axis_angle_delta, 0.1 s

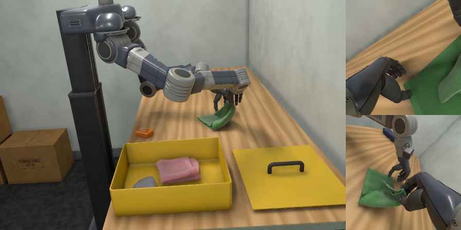R 532 -24 118, 0 28 -96, 1 96 28, 2, tips 18 41 122, 22 58 125, 4 58 124, -13 53 122, -28 55 109. L 518 137 32, -7 -2 -100, -95 -30 7, 46, tips 15 -17 124, 21 -77 125, 4 -77 126, -13 -78 121, -28 -80 110. Base. Camera 325 -1381 639, -4 93 -38, 100 1 -8

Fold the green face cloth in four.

right position: 0.0 0.0 0.0; gripper: 0.0; thumb: -0.1 1.3 -0.5; index: -0.1 -1.2 -0.4; middle: 0.1 -0.4 -0.2; ring: 0.0 0.0 0.0; little: 0.0 0.0 0.0
left position: 0.2 0.0 -0.9; rotation: -0.70 0.62 0.36 0.7; gripper: 4.6; thumb: 0.0 0.0 0.0; index: 0.0 0.0 0.0; middle: 0.0 0.0 0.0; ring: 0.0 0.0 0.0; little: 0.0 0.0 0.0
base: 0.0 0.0 0.0
